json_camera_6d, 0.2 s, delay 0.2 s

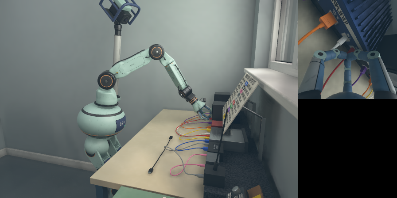R 421 137 1415, 65 76 -10, 1 -14 -99, 1, tips 0 -9 133, 5 3 130, -8 6 133. Base. Camera 487, -3 -98 -21
{"arm": {"position": [0.421, 0.137, 1.415], "rotation": [0.763, -0.640, 0.092, 0.006, -0.135, -0.991], "gripper": 0.001, "thumb": [0.000, -0.009, 0.133], "index": [0.005, 0.003, 0.130], "middle": [-0.008, 0.006, 0.133]}, "base": [0.000, 0.000, 0.000]}

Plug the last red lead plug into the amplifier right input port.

{"arm": {"position": [0.428, 0.137, 1.413], "rotation": [0.763, -0.640, 0.090, 0.003, -0.136, -0.991], "gripper": 0.000, "thumb": [0.000, -0.002, 0.128], "index": [0.000, 0.000, 0.126], "middle": [0.002, -0.001, 0.125]}, "base": [0.000, 0.000, 0.000]}
